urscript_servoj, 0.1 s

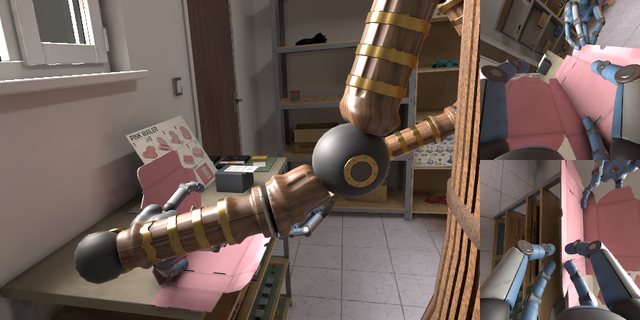R joints -4 -39 0 106 69 -28 -18, 394 -91 22, 71 50 -50, 69 -62 37, 34, tips 0 -27 179, 27 0 179, 0 27 179, -27 0 179. L joints 6 11 11 67 68 -107 -30, 558 96 100, -9 -96 -26, -97 15 -20, 162, tips 0 91 178, 90 0 179, 0 -91 179, -91 0 179. Torso joints 578. Base. Camera 202 806 454, 29 -92 -25, -96 -28 -8
servoj([-0.0727, -0.6830, -0.0052, 1.8535, 1.1973, -0.4895, -0.3199]) # right
rq_move(211) # right
set_thumb([0.000, -0.027, 0.179]) # right
set_index([0.027, 0.000, 0.179]) # right
set_middle([0.000, 0.027, 0.179]) # right
set_ring([-0.027, 0.000, 0.179]) # right
servoj([0.0977, 0.1920, 0.1894, 1.1665, 1.1802, -1.8590, -0.5249]) # left
rq_move(44) # left
set_thumb([0.000, 0.091, 0.178]) # left
set_index([0.090, 0.000, 0.179]) # left
set_middle([0.000, -0.091, 0.179]) # left
set_ring([-0.091, 0.000, 0.179]) # left
set_torso([0.578])
set_base([0.000, 0.000, 0.0000])

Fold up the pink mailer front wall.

servoj([-0.0605, -0.6546, -0.0236, 1.8377, 1.1600, -0.4893, -0.2911]) # right
rq_move(224) # right
set_thumb([0.000, -0.021, 0.179]) # right
set_index([0.021, 0.000, 0.179]) # right
set_middle([0.000, 0.021, 0.179]) # right
set_ring([-0.021, 0.000, 0.179]) # right
servoj([0.1002, 0.1975, 0.1914, 1.1326, 1.1764, -1.8588, -0.5248]) # left
rq_move(45) # left
set_index([0.091, 0.000, 0.179]) # left
set_middle([0.000, -0.090, 0.179]) # left
set_ring([-0.133, 0.006, 0.163]) # left
set_torso([0.577])
set_base([0.000, 0.000, 0.0001])
